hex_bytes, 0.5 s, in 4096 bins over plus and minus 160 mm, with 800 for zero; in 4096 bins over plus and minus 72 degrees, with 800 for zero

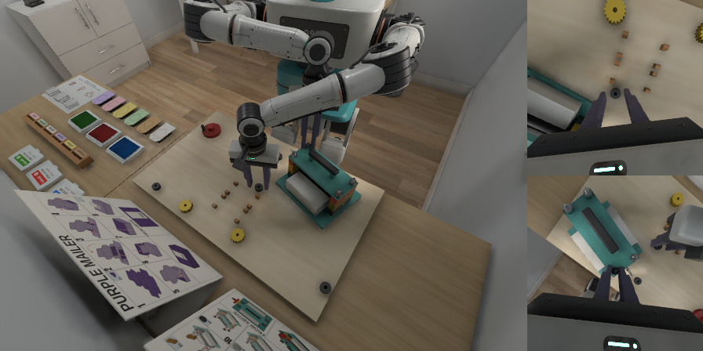R 105 531 500, -2 98 -21, -99 0 13, 17. L -49 626 425, 0 100 0, -98 0 21, 43. Base. Camera 681, -4 81 59, 100 5 0

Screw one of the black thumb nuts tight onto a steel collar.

800800800800800800FFF7FA8088DD800800800FAA800800800
